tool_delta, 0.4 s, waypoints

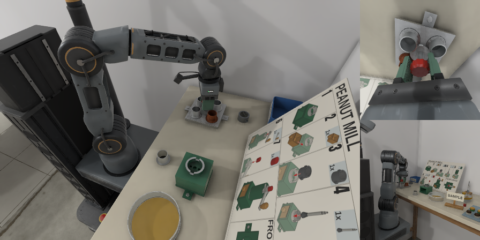R 78 457 527, 0 100 0, -3 0 100, 36. Base. Camera 513, -3 72 70, 100 4 0

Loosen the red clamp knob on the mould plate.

R500499500500500548515 B500500500
